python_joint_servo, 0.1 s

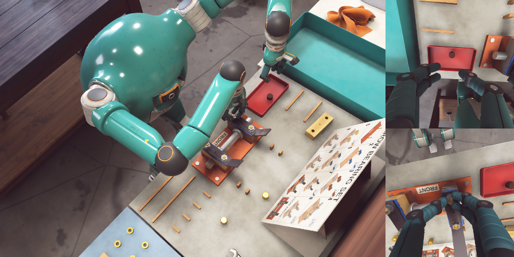R joints 122 34 -63 104 -80 101 -162, 397 50 101, 0 0 -100, 17 99 0, 6, tips 0 -12 146, 12 11 146, -12 10 147. L joints 146 88 -99 120 -64 89 -32, 420 238 142, -1 0 -100, -2 -100 0, 34, tips 0 26 145, 12 -25 146, -12 -25 147. Torso joints 367. Base. Camera 816 -483 1209, -39 32 -86, 76 64 -11
right.servo_j([2.128, 0.585, -1.106, 1.807, -1.396, 1.755, -2.828])
right.gripper.move(0.006)
right.move_thumb(0.000, -0.012, 0.146)
right.move_index(0.012, 0.011, 0.146)
right.move_middle(-0.012, 0.010, 0.147)
left.servo_j([2.556, 1.533, -1.721, 2.102, -1.111, 1.549, -0.553])
left.gripper.move(0.034)
left.move_thumb(0.000, 0.026, 0.145)
left.move_index(0.012, -0.025, 0.146)
left.move_middle(-0.012, -0.025, 0.147)
torso.move(0.367)
base.move(0.000, 0.000, 0.000)

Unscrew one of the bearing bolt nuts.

right.servo_j([2.129, 0.583, -1.109, 1.807, -1.393, 1.753, -2.794])
right.gripper.move(0.005)
right.move_thumb(0.000, -0.014, 0.146)
right.move_index(0.012, 0.012, 0.146)
left.move_middle(-0.012, -0.026, 0.146)
